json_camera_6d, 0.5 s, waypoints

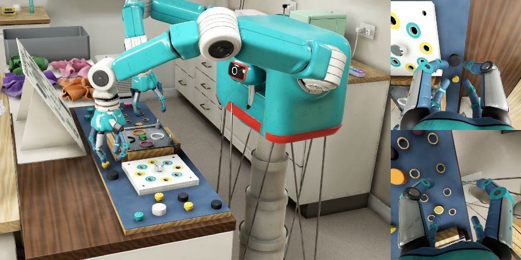R -151 -85 1683, 11 77 63, 81 30 -51, 100, tips 0 -57 123, 56 0 123, 0 57 123, -57 0 123. L -220 61 1315, -2 92 40, -37 36 -85, 41, tips 0 28 123, 27 0 123, 0 -27 123, -27 0 123. Base. Camera 656, 3 -92 -39
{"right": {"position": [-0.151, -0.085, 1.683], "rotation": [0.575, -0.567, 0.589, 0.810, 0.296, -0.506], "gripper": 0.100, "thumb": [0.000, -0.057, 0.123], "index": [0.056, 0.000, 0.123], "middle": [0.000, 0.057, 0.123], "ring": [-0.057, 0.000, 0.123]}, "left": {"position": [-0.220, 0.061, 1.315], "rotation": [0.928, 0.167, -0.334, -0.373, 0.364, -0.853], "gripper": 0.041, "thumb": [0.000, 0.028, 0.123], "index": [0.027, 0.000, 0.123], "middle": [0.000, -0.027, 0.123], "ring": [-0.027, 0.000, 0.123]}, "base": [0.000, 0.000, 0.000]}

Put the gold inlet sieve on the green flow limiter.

{"right": {"position": [-0.170, -0.078, 1.664], "rotation": [0.804, -0.336, 0.490, 0.593, 0.389, -0.705], "gripper": 0.067, "thumb": [0.000, -0.044, 0.123], "index": [0.033, 0.000, 0.123], "middle": [0.000, 0.034, 0.123], "ring": [-0.034, 0.000, 0.123]}, "left": {"position": [-0.219, 0.061, 1.315], "rotation": [0.928, 0.167, -0.334, -0.373, 0.364, -0.853], "gripper": 0.042, "thumb": [0.000, 0.028, 0.123], "index": [0.028, 0.000, 0.123], "middle": [0.000, -0.028, 0.123], "ring": [-0.028, 0.000, 0.123]}, "base": [0.000, 0.000, 0.000]}
